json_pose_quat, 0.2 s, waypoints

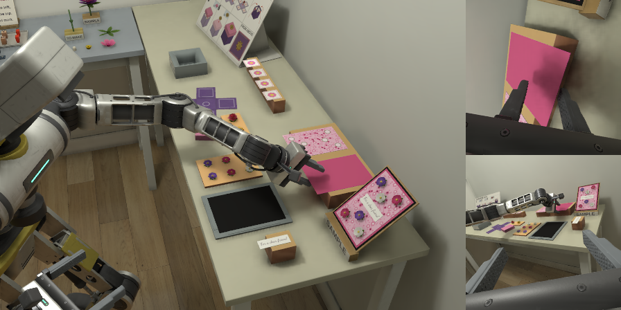R 334 -200 180, 48 87 -7, 87 -49 -2, 110. L 704 292 62, 70 39 -60, -53 -29 -80, 44. Base. Camera 692 -668 929, -16 74 -65, 98 21 0
{"right": {"position": [0.334, -0.200, 0.180], "rotation": [0.353, -0.635, -0.363, -0.583], "gripper": 0.110}, "left": {"position": [0.704, 0.292, 0.062], "rotation": [0.383, -0.771, 0.456, -0.226], "gripper": 0.044}, "base": [0.000, 0.000, 0.000]}

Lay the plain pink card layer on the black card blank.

{"right": {"position": [0.334, -0.200, 0.179]}, "left": {"position": [0.711, 0.294, 0.073], "rotation": [0.383, -0.770, 0.457, -0.227]}}
